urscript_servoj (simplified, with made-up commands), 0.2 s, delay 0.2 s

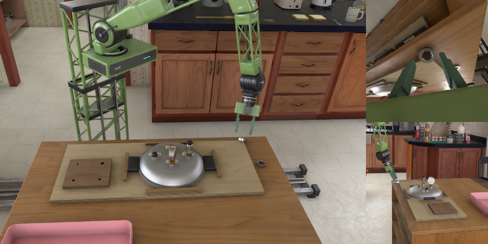R joints -16 57 108 -72 29 147, 844 115 39, 20 -42 -89, 88 47 -2, 55. Torso joints 816. Base. Camera 1382 -1003 889, -52 65 -55, 76 65 4
servoj([-0.2860, 1.0005, 1.8889, -1.2648, 0.5015, 2.5714])
rq_move(121)
set_torso([0.816])
set_base([0.000, 0.000, 0.0000])

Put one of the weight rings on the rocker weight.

servoj([-0.2819, 1.0086, 1.8860, -1.2770, 0.4990, 2.5802])
set_base([0.000, 0.000, 0.0003])
